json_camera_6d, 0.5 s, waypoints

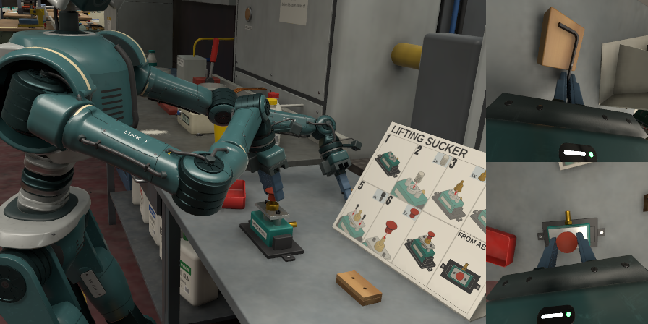R 69 67 1171, 24 85 46, 50 30 -82, 36. L 297 95 1449, 32 93 -18, 7 -21 -97, 4. Base. Camera 547, 5 -95 -31
{"right": {"position": [0.069, 0.067, 1.171], "rotation": [0.834, -0.426, 0.350, 0.495, 0.299, -0.816], "gripper": 0.036}, "left": {"position": [0.297, 0.095, 1.449], "rotation": [0.945, -0.297, 0.135, 0.073, -0.211, -0.975], "gripper": 0.004}, "base": [0.000, 0.000, 0.000]}

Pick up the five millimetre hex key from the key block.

{"right": {"position": [0.071, 0.049, 1.165], "rotation": [0.831, -0.434, 0.348, 0.498, 0.302, -0.813], "gripper": 0.000}, "left": {"position": [0.290, 0.056, 1.436], "rotation": [0.944, -0.302, 0.135, 0.071, -0.212, -0.975], "gripper": 0.000}, "base": [0.000, 0.000, 0.000]}
